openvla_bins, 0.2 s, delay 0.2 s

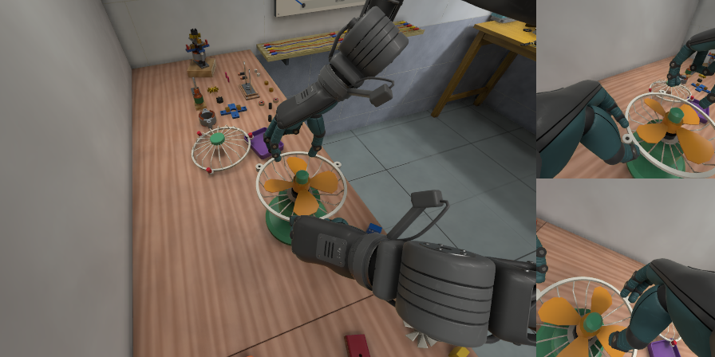R 54 -53 501, 2 67 75, -100 4 -1, 55, tips 15 12 124, 24 82 126, 7 82 126, -10 40 66. L 82 77 437, 10 0 99, 99 10 -10, 17, tips 16 -24 125, 15 -69 126, 7 -44 74, -10 -40 66. Base. Camera 560, -1 -64 -76

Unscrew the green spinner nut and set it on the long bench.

130 130 126 128 130 131 145 128 128 128 128 128 128 128 128 128 128 128 128 128 128 128 128 128 128 45 128 128 128 128 128 128 128 128 128 128 128 128 128 128 128
